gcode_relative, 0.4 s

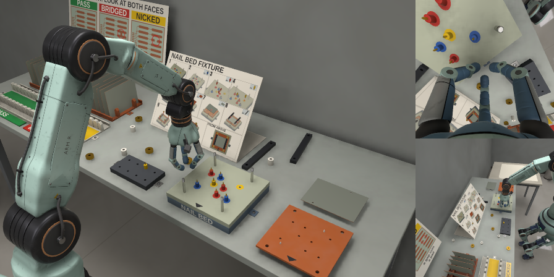R 419 -123 91, 0 -3 -100, -5 100 -3, 20, tips 0 -18 147, 16 9 146, -16 9 147. Base. Camera -463 -574 853, 76 32 -56, 37 -93 -4

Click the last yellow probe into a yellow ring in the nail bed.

G91 G1 X9.6 Y86.4 Z-0.7 A0.4 B-0.2 C0.0 S20.1
